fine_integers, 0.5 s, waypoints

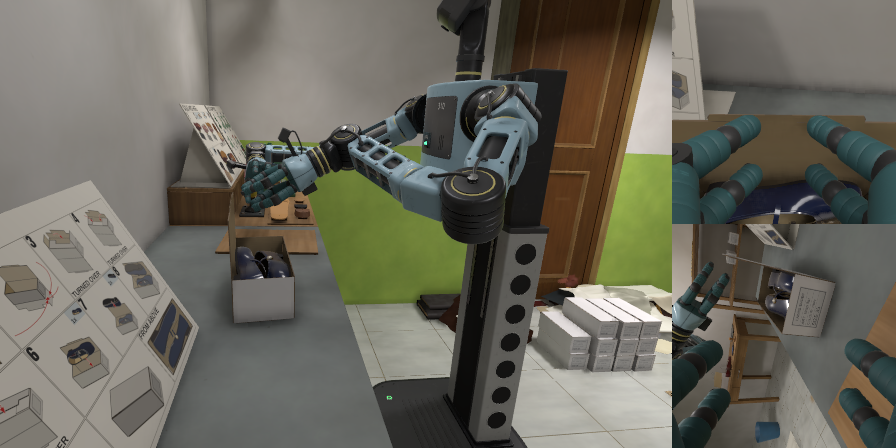R 569 -167 168, -7 95 -31, 24 -29 -93, 77, tips 18 -46 131, 19 47 131, -19 46 131, -19 -46 131. L 563 183 214, 88 7 -47, 8 -100 0, 28, tips 19 22 132, 19 -23 131, -19 -23 131, -19 23 131. Base. Camera 514 993 381, -14 -95 -26, -99 14 4
56863,-16730,16829,-18715,-2770,-963,7676,1835,-4640,13081,1857,4656,13111,-1857,4623,13053,-1857,-4579,13135,56260,18338,21430,-26584,-999,-15908,2848,1857,2217,13151,1857,-2250,13129,-1857,-2273,13098,-1857,2277,13140,0,0,0

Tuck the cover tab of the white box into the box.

56885,-16808,16814,-18764,-2770,-971,7618,1828,-4697,13079,1857,4659,13110,-1857,4672,13045,-1857,-4611,13134,59558,18595,21121,-26564,-1007,-15921,2846,1857,2224,13147,1857,-2261,13123,-1857,-2283,13092,-1857,2288,13134,-5,-24,-4
